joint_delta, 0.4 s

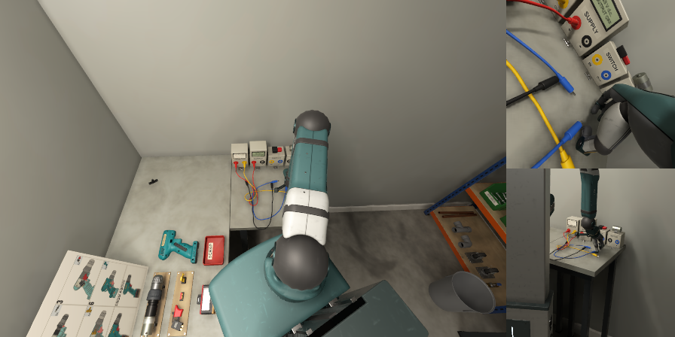R joints 39 73 104 -39 -22, 464 -327 3, -5 -25 -97, 93 -37 4, 16, tips 17 25 106, 17 68 107, 7 43 70. Torso joints 886. Base. Camera 6 138 950, 53 -28 -80, -47 -88 0

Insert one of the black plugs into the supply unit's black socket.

R519466570429667499t501500501i500499500m500500504 B500500500
